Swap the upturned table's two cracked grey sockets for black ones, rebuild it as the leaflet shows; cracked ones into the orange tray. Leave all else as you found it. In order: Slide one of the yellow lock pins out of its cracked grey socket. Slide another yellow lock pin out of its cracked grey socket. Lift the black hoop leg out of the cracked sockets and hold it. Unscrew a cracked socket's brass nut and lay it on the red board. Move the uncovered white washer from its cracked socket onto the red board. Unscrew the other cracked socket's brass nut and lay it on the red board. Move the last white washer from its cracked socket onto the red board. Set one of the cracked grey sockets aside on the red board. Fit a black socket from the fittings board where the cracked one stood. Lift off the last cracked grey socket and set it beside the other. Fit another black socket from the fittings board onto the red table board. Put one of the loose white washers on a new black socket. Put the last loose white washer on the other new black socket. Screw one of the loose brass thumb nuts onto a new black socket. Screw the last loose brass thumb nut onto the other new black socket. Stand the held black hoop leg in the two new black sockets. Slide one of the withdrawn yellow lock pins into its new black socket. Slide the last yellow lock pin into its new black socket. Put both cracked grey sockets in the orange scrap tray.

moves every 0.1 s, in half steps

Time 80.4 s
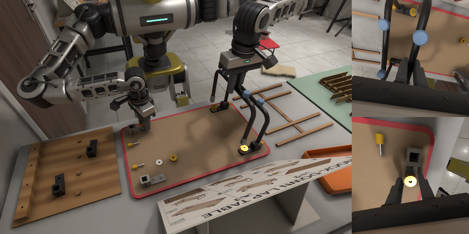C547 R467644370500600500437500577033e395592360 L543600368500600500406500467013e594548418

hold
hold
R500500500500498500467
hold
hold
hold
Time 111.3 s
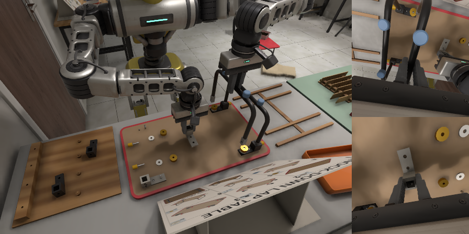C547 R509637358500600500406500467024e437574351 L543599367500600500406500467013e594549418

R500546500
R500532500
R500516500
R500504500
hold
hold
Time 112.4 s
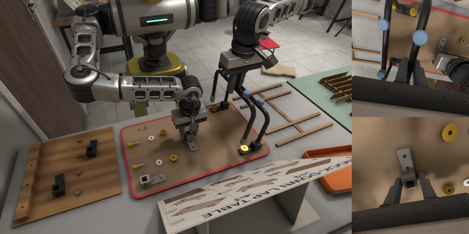C547 R509644358500600500406500467038e438578351 L543600368500600500406500467013e594549418

R500466500
R498452499
R491452499502500501500
R476462495504502501500
R454478491504502501500e456486493
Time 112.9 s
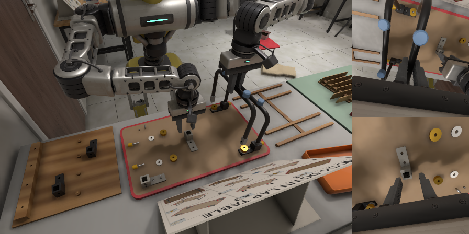C547 R505633357500600502405500467038e435574350 L543600368500600500406500467013e594549418

R432492488506502502500e436488493
R410498484509504504500
R397500482510504503500
R391502480510504503500
R389502478511504505500
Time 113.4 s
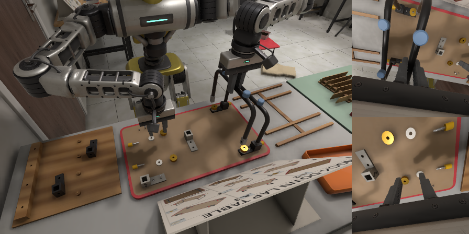C547 R479633352498599510404501471038e411572350 L543599368500600500406500467013e594549418

R390500481511504505500
R390500481512504504500e405490532
R390500481512504504500e411488537
R389500478509504504500e418490541
R389500478509504504500
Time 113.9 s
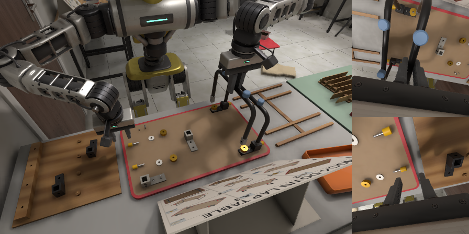C547 R448633347495598520403500474038e386571360 L543600368500600500406500467013e594549418

R393500481510504503500
R397500482510504503500
R410502484509504504500
R432504488508502503500
R454510491
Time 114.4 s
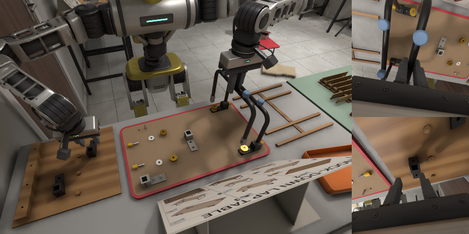C547 R425633343494596528403501477038e372570370 L543599368500600500406500467013e594548418

R476520495502500501500
R491520499
hold
R500502500
hold
hold
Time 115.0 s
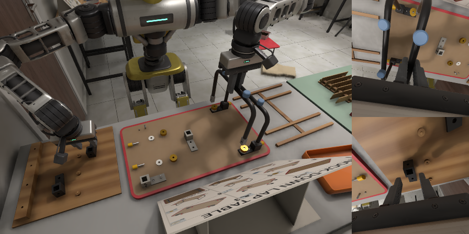C547 R422636342494596529403501477038e371571371 L543599368500600500406500467013e594548418

R501518498
R501534498
R501538498
R500534500
R500520500
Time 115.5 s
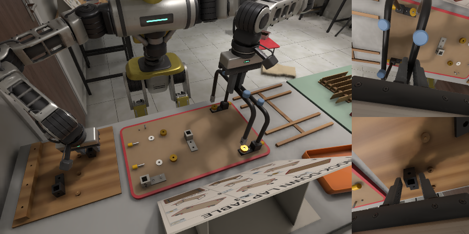C547 R423645342494596529403500477038e372573371 L543599367500600500406500467013e594548418

hold
hold
R500500500500502500462
Re502494497
hold
hold
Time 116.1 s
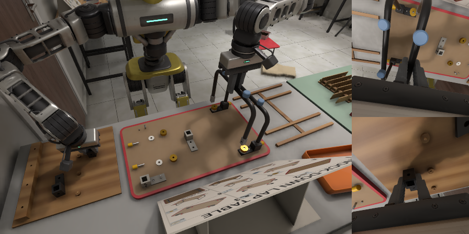C547 R423645342494596529402500478024e372573370 L543600368500600500406500467013e594549418

R500496500
R500474500
R500452500
R500446503500502500500
R506450505500508500500
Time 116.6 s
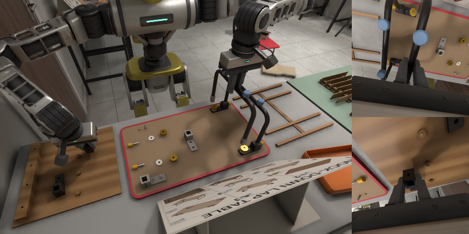C547 R423636342494596528402500479024e371570371 L543599368500600500406500467013e594549418

R518466513502522501500
R529484521502538501500
R544496532500554500500
R553500539500568500500
R560500544500574500500e491496509
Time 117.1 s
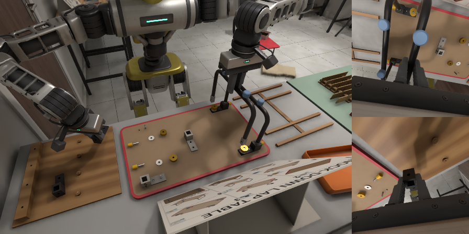C547 R432632349505596529402500519024e370570373 L543599367500600500406500467013e594549418

R561500545500576500500
R561498545500578500500
R560498544501578498500
R556500541501574498500
R553502539500568500500
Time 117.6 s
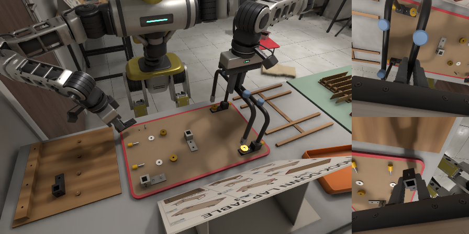C547 R449632361523596518439500579024e368570374 L543599368500600500406500467013e594549418

R544504532500556500500
R529508524501540498500
R515520513501522498500
R506530505500508500500
R503520500
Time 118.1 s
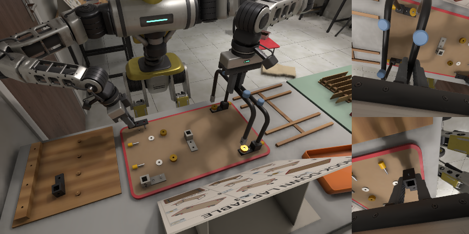C547 R456636366528596510466500594024e370573372 L543599368500600500406500467013e594549418

R500506500
hold
hold
R497504500500502500500
R497510500499504502500
R497514500e501498498
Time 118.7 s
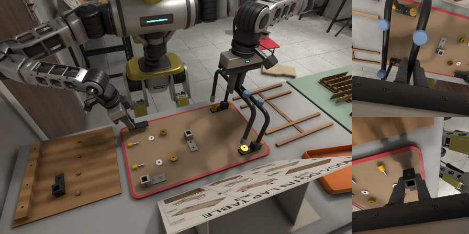C547 R456637366528596510468500595024e370574372 L543599367500600500406500467013e594549418

R500514500
R498518499
R498524499
R498522499
R500516500
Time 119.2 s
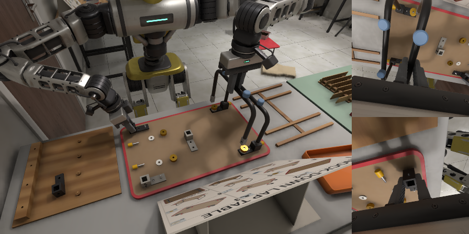C547 R456643366528596509468500595024e371575372 L543600368500600500406500467013e594548418

R500508500
hold
hold
R497502500500500500514
hold
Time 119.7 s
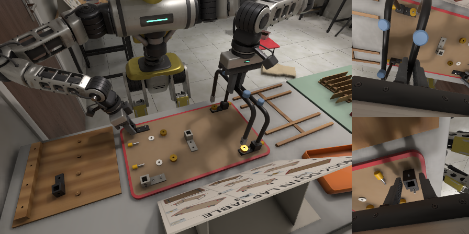C547 R455644366528596509468500595038e371575372 L543600368500600500406500467013e594548418

hold
hold
R502488501
R501470498500498500500
R503462492500494500500
R506466485500486500500
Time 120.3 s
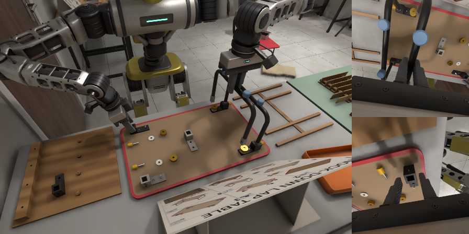C547 R456639366527596510466500594038e371573372 L543599368500600500406500467013e594548418

R511480471500474500500
R517492453500460500500
R520498438500448500500
R525500429500440500500e559500454
R527500426500436500500e571496450
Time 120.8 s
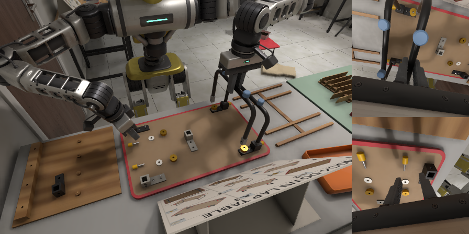C547 R460636352521596520432500573038e381573363 L543599368500600500406500467013e594548418

R527500426500434500500
R526500424500434500500
R526500424498434499500
R527500423498434499500
R527500423497434500500
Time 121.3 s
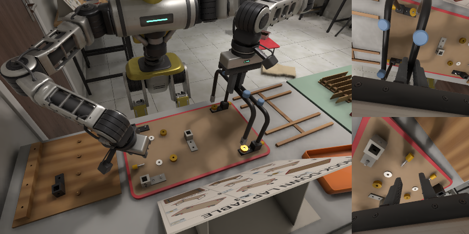C547 R467636334508595529403500526038e403574352 L543599367500600500406500467013e594548418

R524500426497436500500
R522502432497442500500
R519502444497452500500
R514500458499464502500
R507500473499478502500
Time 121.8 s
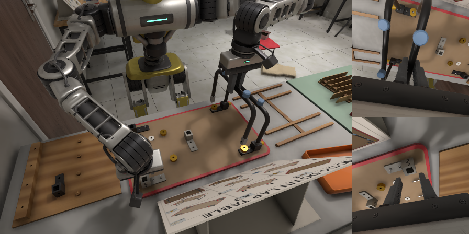C547 R474636315491595529404500471038e427574349 L543599367500600500406500467013e594548418

hold
R500502497498498499500
hold
hold
R500516500
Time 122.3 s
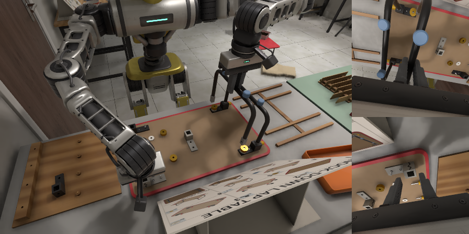C547 R474636314491596528406500467038e429574349 L543599367500600500406500467013e594548418

R498532499
R498536499
R500530500
R500518500
hold
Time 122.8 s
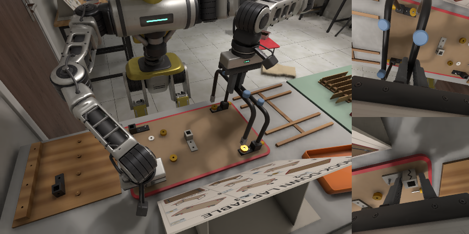C547 R474644314490596528406500467038e431578350 L543599368500600500406500467013e594548418

hold
hold
hold
R500500500500500500462
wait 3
R500496500
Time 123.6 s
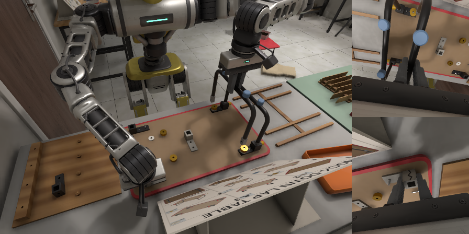C547 R474644314490596528406500467027e431578350 L543599368500600500406500467013e594548418

R500482500e498484496
R500466500
R499454502
R502450504500504500500
R508464513500514500500
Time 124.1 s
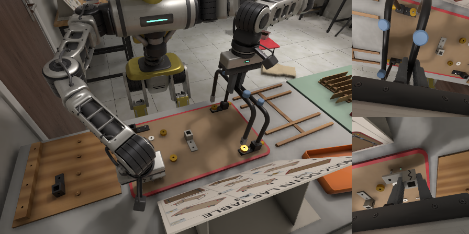C547 R474635314491596528405500468027e428572349 L543599367500600500406500467013e594549418

R517480525500526500500
R528492543500544500500
R540496557500560500500e466498500
R544500565500570500500
R545500567501574498500
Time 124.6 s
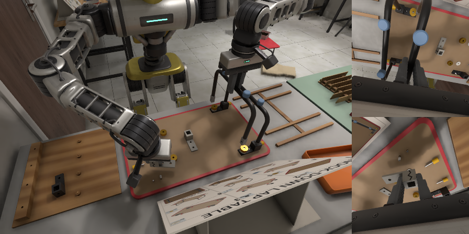C547 R482632326503596528401500513027e420571349 L543599367500600500406500467013e594548418

R545500570503574500500
R546500569503576500500
R546500569500576500500
R546500569500574500500e487492501
R544500565501570498500
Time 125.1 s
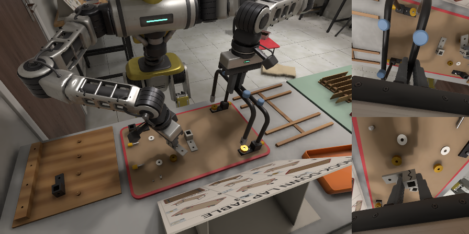C547 R494632343520596521428500569027e413572350 L543600368500600500406500467013e594549418

R539500556501562498500
R528506543500548500500
R519518531502534501500
R513536517501518498500
R505552506500506500500
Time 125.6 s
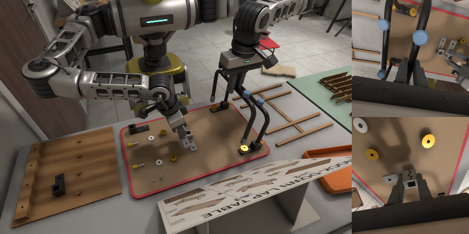C547 R502636356528596510466500594027e416574350 L543599368500600500406500467013e594549418

R500548500500502500500
R500534500
R498518499
hold
hold
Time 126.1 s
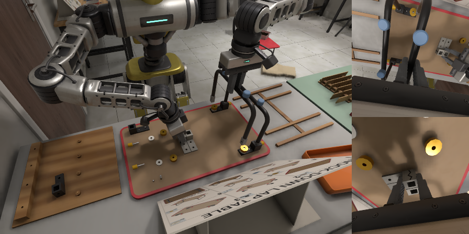C547 R503644356528596510467500594027e416578350 L543599368500600500406500467013e594549418

hold
R500500500500500500511
hold
hold
hold
R500488500
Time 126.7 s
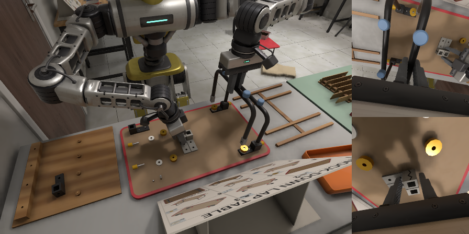C547 R502644356528596510467500594038e416578350 L543600368500600500406500467013e594549418

R500464500e500476497
R496450499
R490452497499496502500
R475466487500486503500
R458484476499476504500
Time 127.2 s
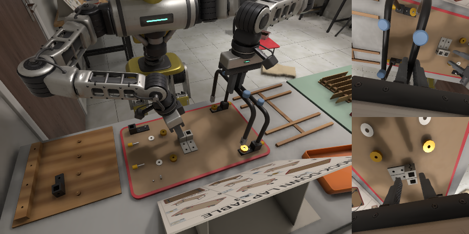C547 R499633354526596511460500592038e414572350 L543600368500600500406500467013e594548418

R438496467498468506500
R421498459495460506500
R411500452495454506500
R408500453495452506500e451486513
R408502453495450506500
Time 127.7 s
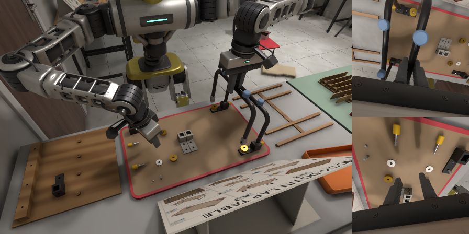C547 R476633342515598515427500569038e400570353 L543600367500600500406500467013e594549418

R408500453494450505500
R408500453494452505500
R408500453491452506500
R408500453491452506500
R408500450492452504500e459488522
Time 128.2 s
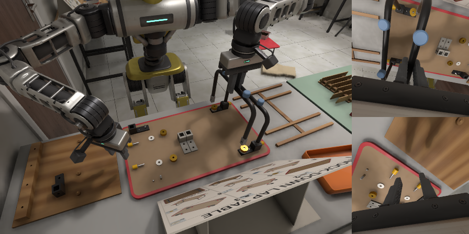C547 R453633330505599513406500534038e388568358 L543599367500600500406500467013e594549418

R409500451492452501500e461488523
R408500453492452501500e462496524
R408500453492450501500e465496524
R408502453492450501500
R411500452490452500500
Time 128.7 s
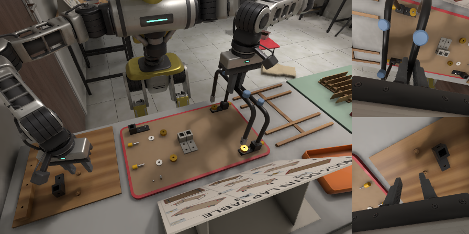C547 R425633316499600505401500484038e378567365 L543600367500600500406500467013e594549418

R414500455491454499500
R425502460494460498500
R441504469496468499500
R461512479496480499500
R480522490497490500500
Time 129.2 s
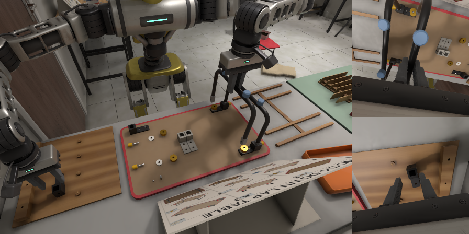C547 R409635307500600500410500456038e373568369 L543599368500600500406500467013e594549418

R494522498
hold
R500502500
hold
hold
R500518500
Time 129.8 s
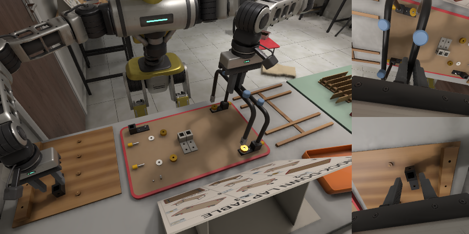C547 R409637307500600500410500455038e373569369 L543599367500600500406500467013e594549418

R497536500
R497540500
R500532500e503506500
R500518500e502498501
R500506500
